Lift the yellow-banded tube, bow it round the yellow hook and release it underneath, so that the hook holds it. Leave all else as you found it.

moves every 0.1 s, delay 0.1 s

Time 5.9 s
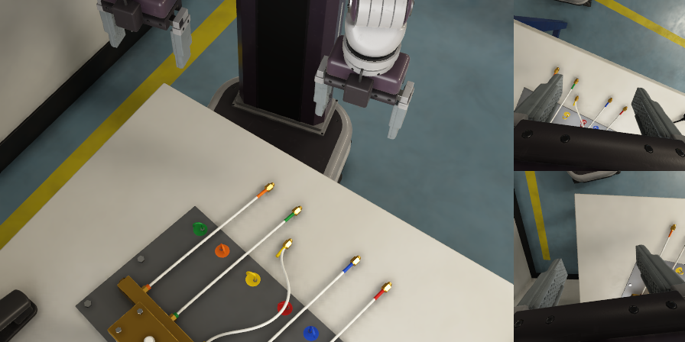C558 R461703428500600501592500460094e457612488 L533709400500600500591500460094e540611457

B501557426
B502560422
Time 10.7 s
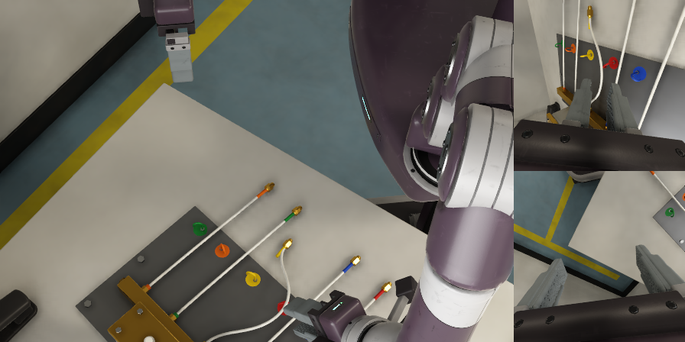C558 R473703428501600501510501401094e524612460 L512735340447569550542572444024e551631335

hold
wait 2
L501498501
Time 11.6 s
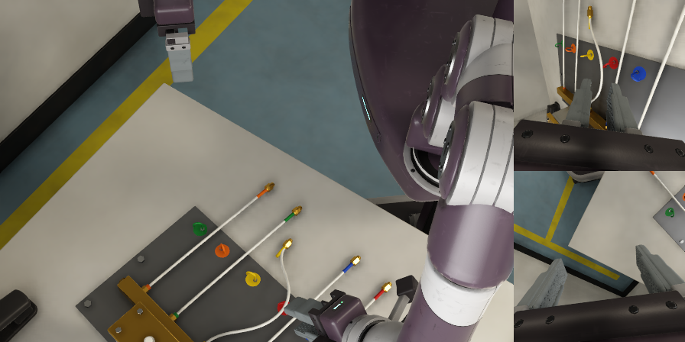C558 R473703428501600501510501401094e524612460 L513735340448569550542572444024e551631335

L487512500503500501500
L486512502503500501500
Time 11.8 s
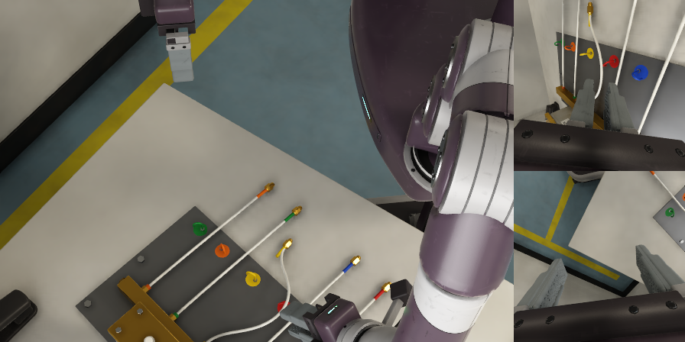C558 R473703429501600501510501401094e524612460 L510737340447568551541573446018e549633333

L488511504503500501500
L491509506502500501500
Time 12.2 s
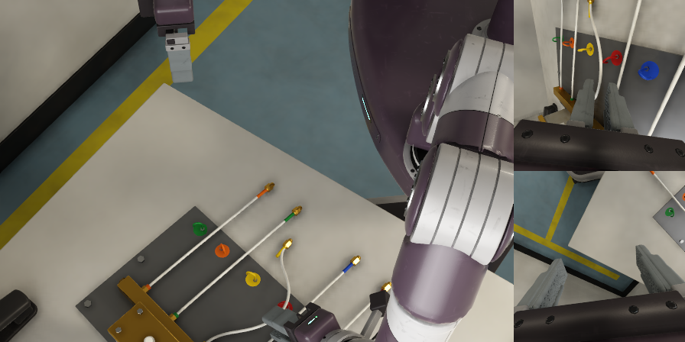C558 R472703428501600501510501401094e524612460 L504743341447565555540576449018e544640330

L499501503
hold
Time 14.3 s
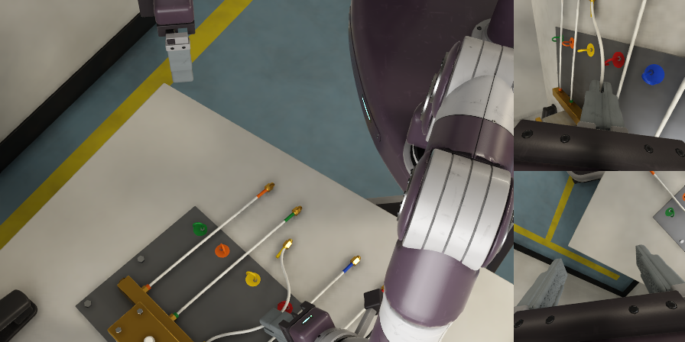C558 R472703428501600501510501401094e524612460 L503744342446564555541577450003e544641330

L500494502493501495500
L498490503487502490500
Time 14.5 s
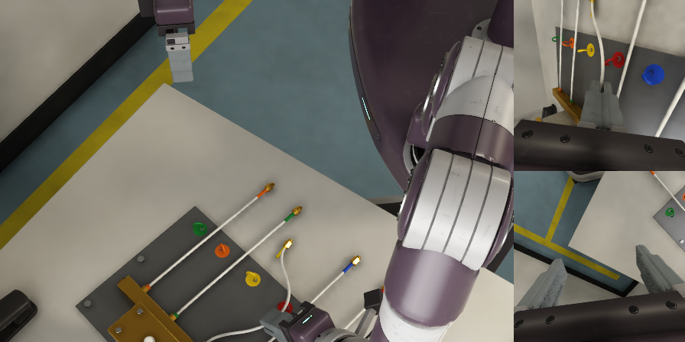C558 R473703428501600501510501401094e524612460 L503744342447565554541576450003e544641330

L496488505485503488500
L495488505485503488500
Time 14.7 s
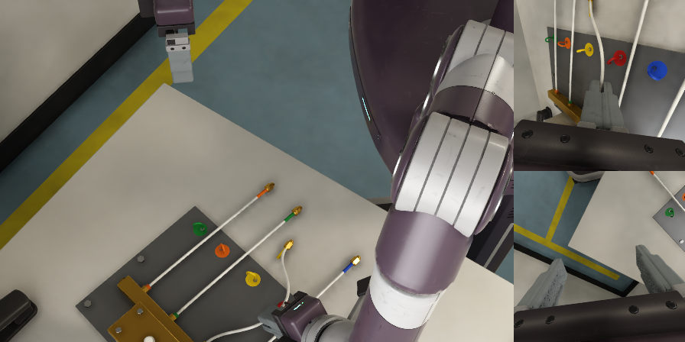C558 R473703428501600501510501401094e524612460 L503741343454575547547566441003e542635335

L495489504485502488500
L495490504485502489500
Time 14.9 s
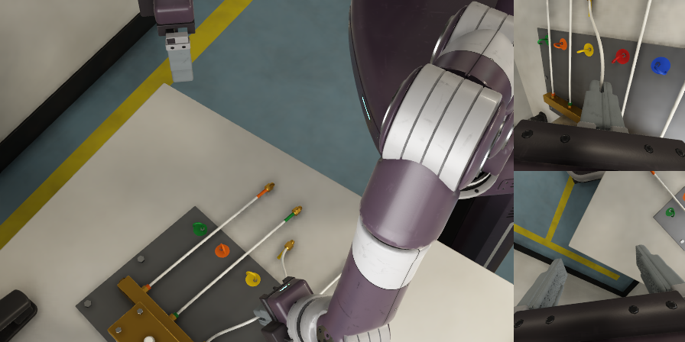C558 R472703429501600501510501401094e524612460 L501739344465586537552551432003e539626346

L494491505485502489500
L493491505486502488500
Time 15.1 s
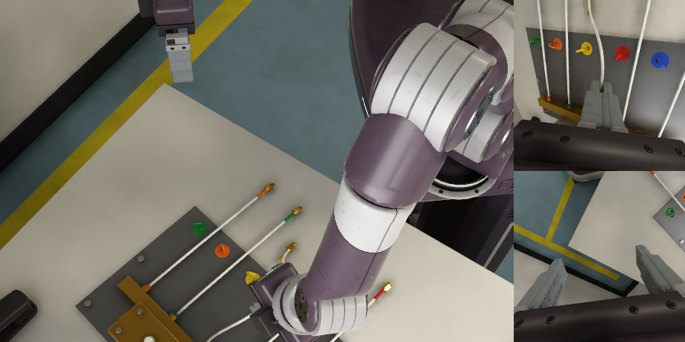C558 R473703428501600501510501401094e524612460 L500737344471591530554541427003e538623349

L492492505485502489500
L492493506485503489500
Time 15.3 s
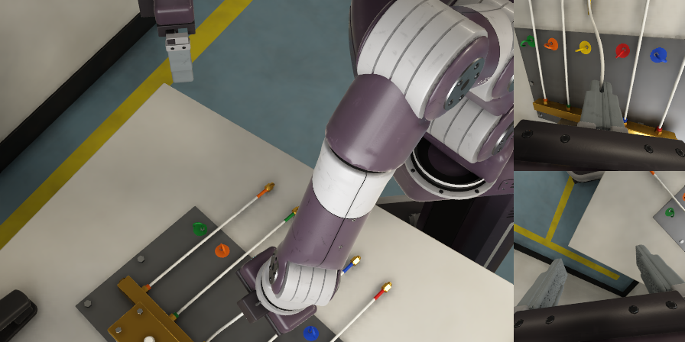C558 R473703428501600501510501401094e524612460 L498735346482597517557524421003e534618358

L492494506485502489500
L491495506485502489500
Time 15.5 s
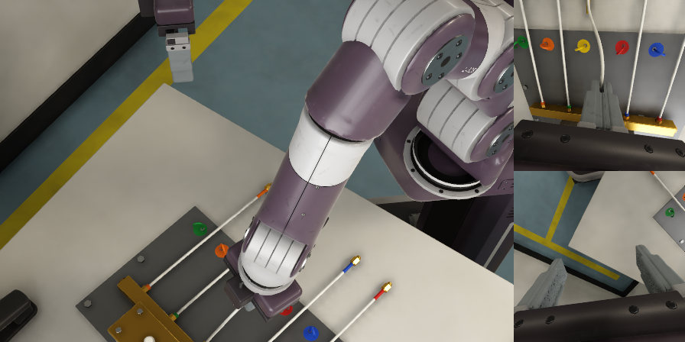C558 R473703428501600501510501401094e524612460 L497734347489599509557514419003e532617360

L491496506485502490500
L491497506484502490500
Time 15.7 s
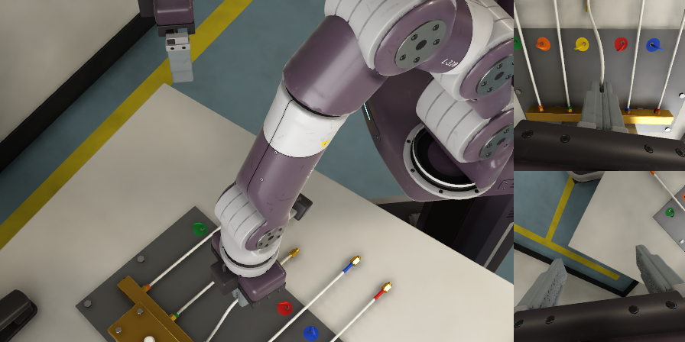C558 R472703428501600501510501401094e524612460 L495734348497600498556500417003e529616364

L491499506484502490500
L491500506484502491500
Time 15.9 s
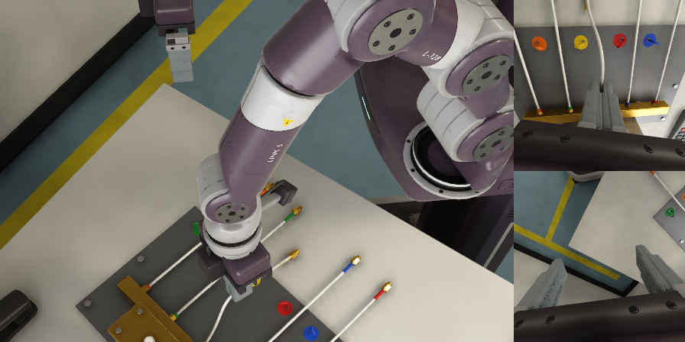C558 R473703428501600501510501401094e524612460 L493733349505599486555486417003e525617369

L492502507486502495500
L493505507489501499500
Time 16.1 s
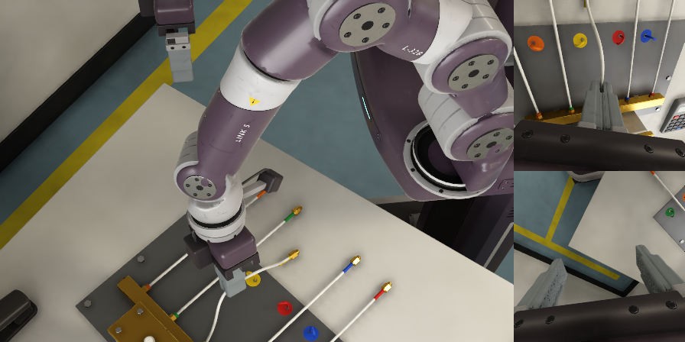C558 R473703429501600501510501401094e524612460 L491734351511596475552473419003e521619373

L496509508491499502500
L496512509491497506500
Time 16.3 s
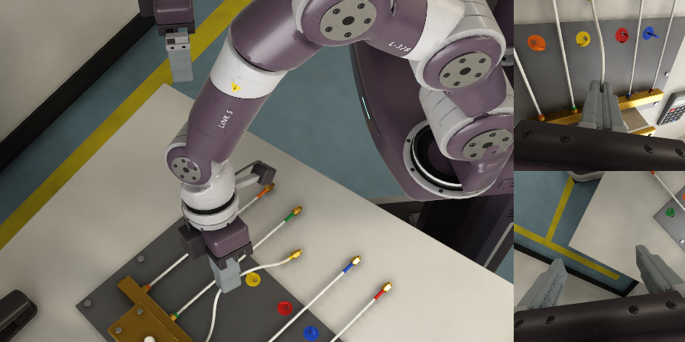C558 R473703429501600501510501401094e524612460 L490735352512594468552467422003e518621376

L497513508492494508500
L498513506493492508500
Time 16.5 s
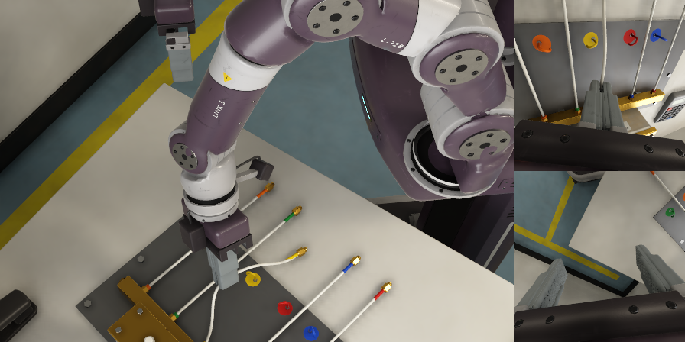C558 R473703429501600501510501401094e524612460 L489738355508592461558464427003e516624381

L500512504494491507500
L501509503495491505500
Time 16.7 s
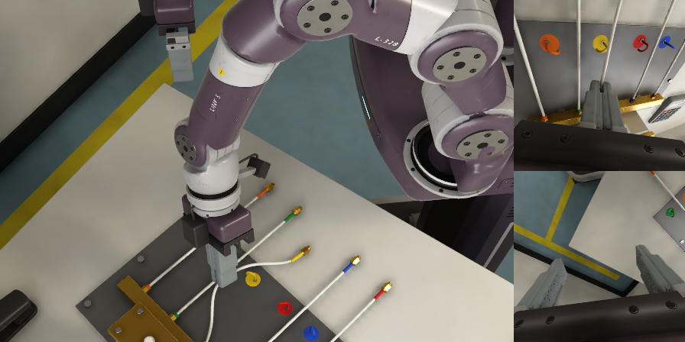C558 R473703429501600501510501401094e524612460 L488740356506590458564464432003e515625382

L500505501497494503500
hold
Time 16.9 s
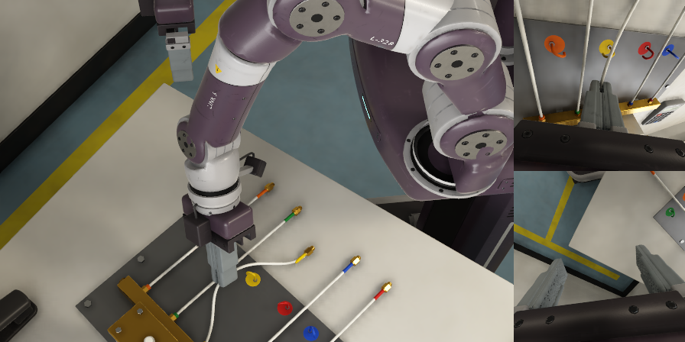C558 R473703429501600501510500401094e524612460 L488742357506589455569464438003e514627383

hold
hold
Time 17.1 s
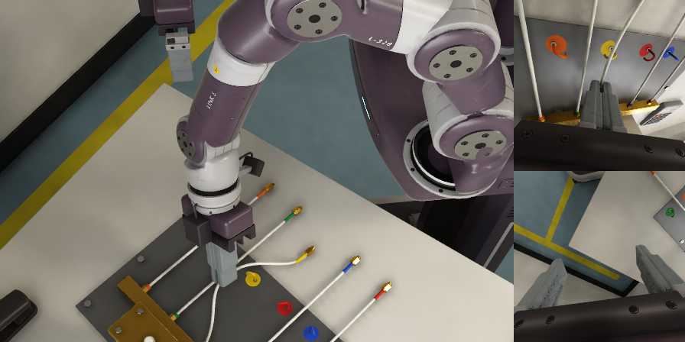C558 R473703429501600501510500401094e524612460 L488742357506589455570464438003e513628384

hold
hold
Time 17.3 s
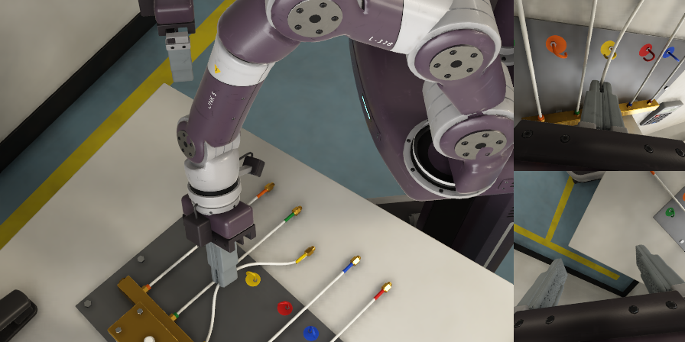C558 R473703429501600501510500401094e524612460 L488742357506589455570464438003e513628384

L501504500498498502500
L502507501496496504500
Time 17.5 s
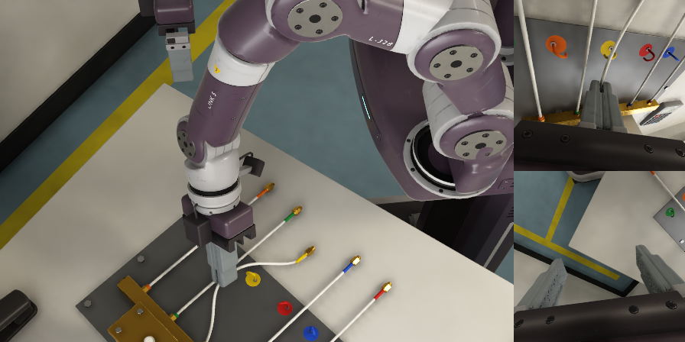C558 R473703429501600501510500401094e524612460 L488743357506589454571464440003e513628384

L503510501495495505500
L503511500494495505500
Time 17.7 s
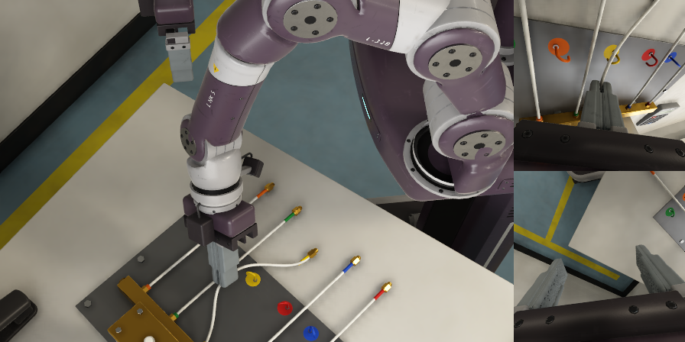C558 R473703429501600501510501401094e524612460 L489744357505587452574464443003e513629385

L502510500494496504500
L502508499495498504500
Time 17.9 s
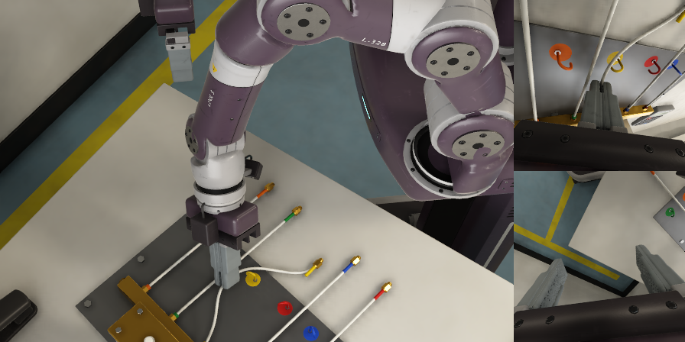C558 R473703429501600501510500401094e524612460 L489747357504585448577464448003e512632387

L502506499496500503500
Re501500500 L501504499e495504502
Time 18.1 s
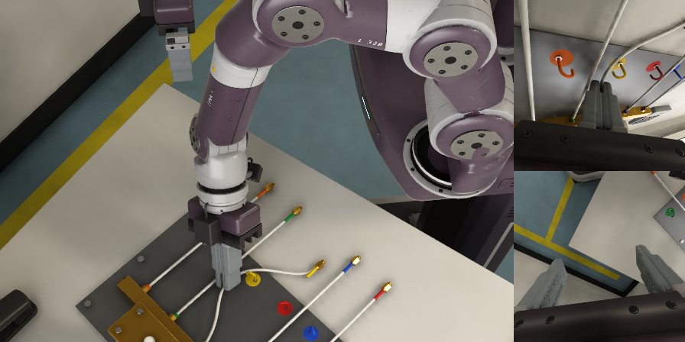C558 R472703429501600501510500401094e524612460 L490748357503583444579464450003e511635389

L502503499499500501500
L504502498
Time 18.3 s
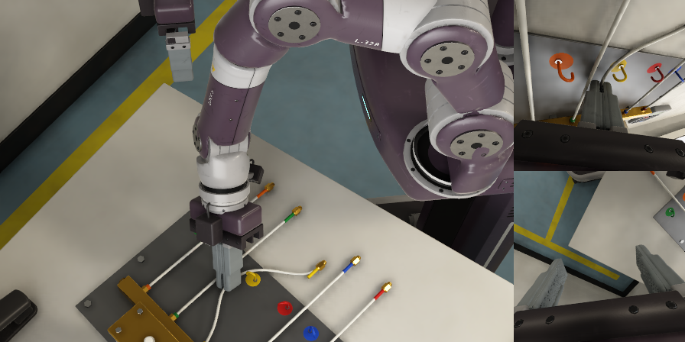C558 R473703429500600501510500401094e524612460 L490749357502583444579464451003e510635389

L506501497
L508500497
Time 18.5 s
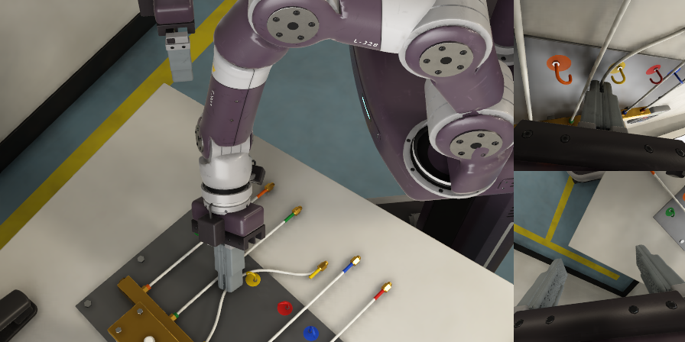C558 R472703429501600501510500401094e524612460 L490749357502582443580464451003e510635389

L508500497
L507500497
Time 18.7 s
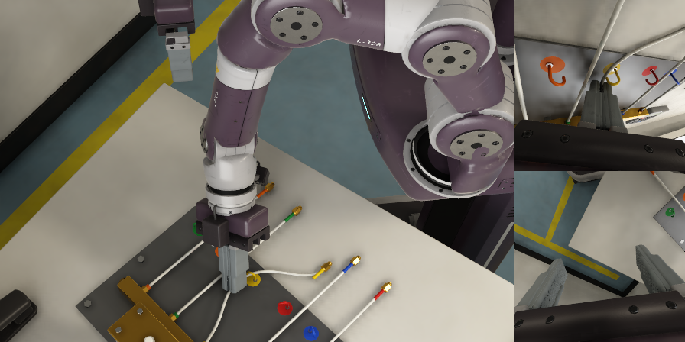C558 R473703429501600501510500401094e524612460 L492749357502582443580464451003e510635388

L504498498499501498500
L501496500498503496500
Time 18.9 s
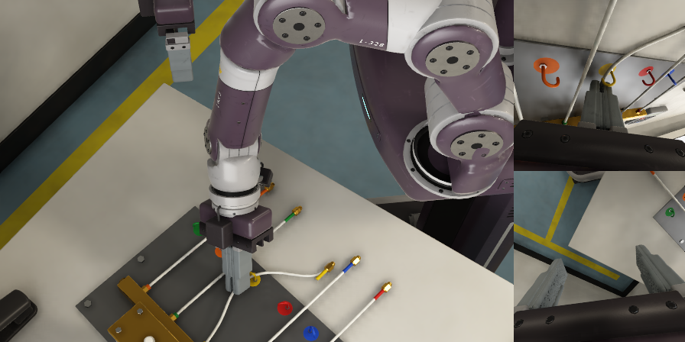C558 R473703429501600501510500401094e524612460 L493749356502582443579464451003e511635388

L499494500497504496500
L498494500497504495500
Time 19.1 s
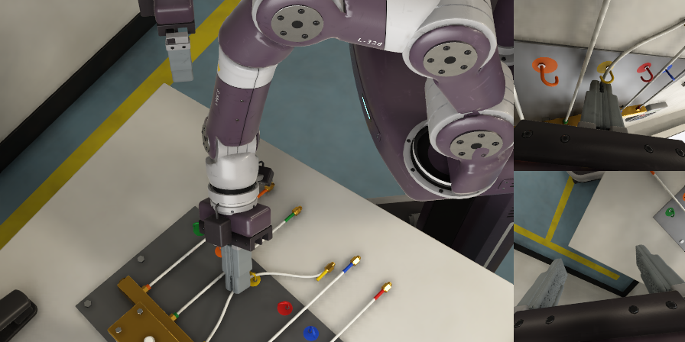C558 R472703429501600501510501401094e524612460 L493748356503581442577461450003e511635389

L498494500498503496500
L498495500498503497500
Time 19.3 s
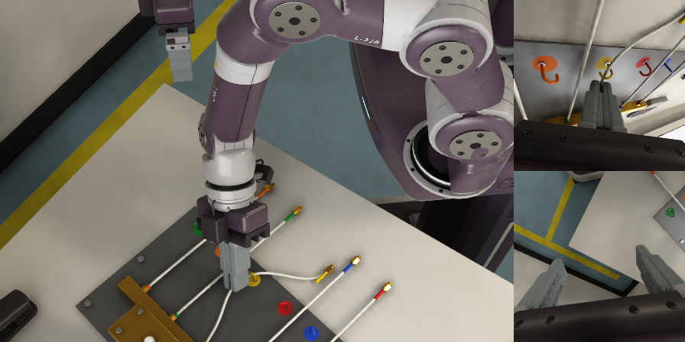C558 R473703429501600501510500401094e524612460 L492747356504580440574457448003e510634390

L499497499
hold
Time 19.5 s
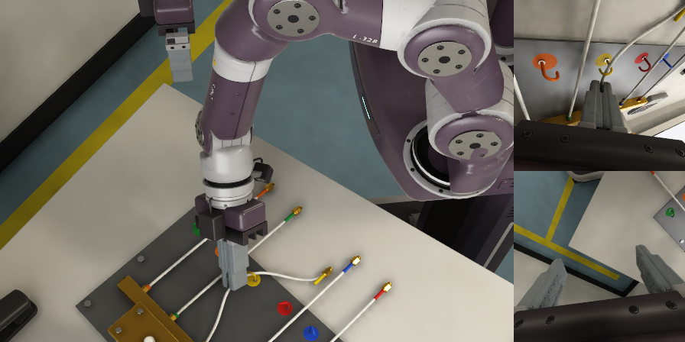C558 R472703429501600501510501401094e524612460 L492746356505579439572455448003e510634390

hold
L501499500500500500500
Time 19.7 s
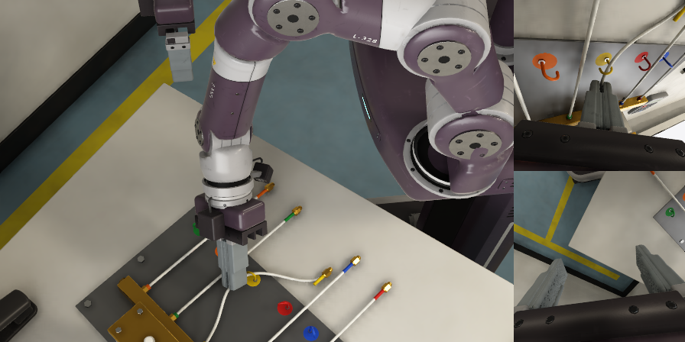C558 R473703429501600501510500401094e524612460 L492746356505579439572455448003e510634390

hold
hold
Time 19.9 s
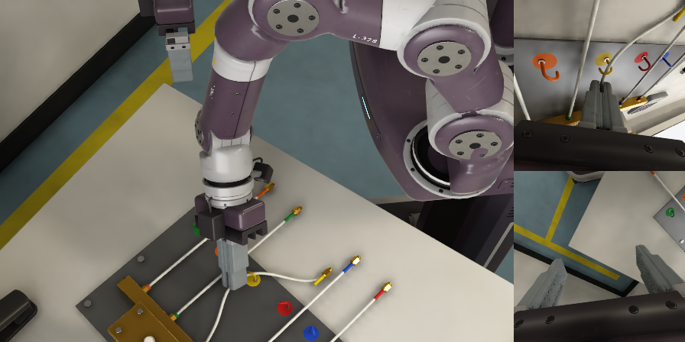C558 R472703429501600501510501401094e524612460 L492746356505579439573455448003e510634390

hold
L501499501500500500500
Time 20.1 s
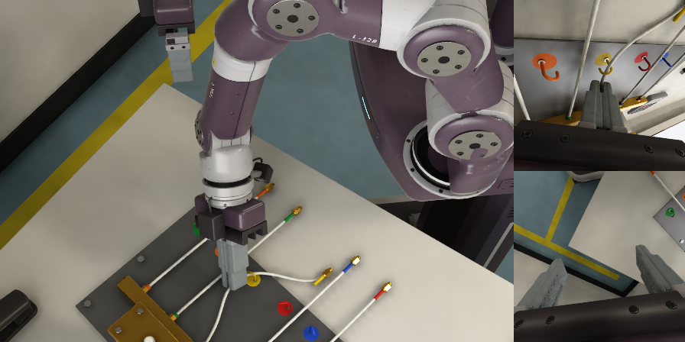C558 R472703429501600501510501401094e524612460 L492746356505579439573455448003e510634390

hold
hold
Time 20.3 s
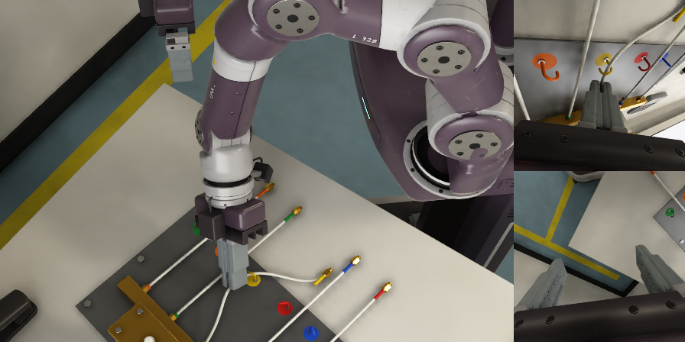C558 R473703428501600501510501401094e524612460 L492746356505579438573455448003e510634390

hold
L501499500500500500521
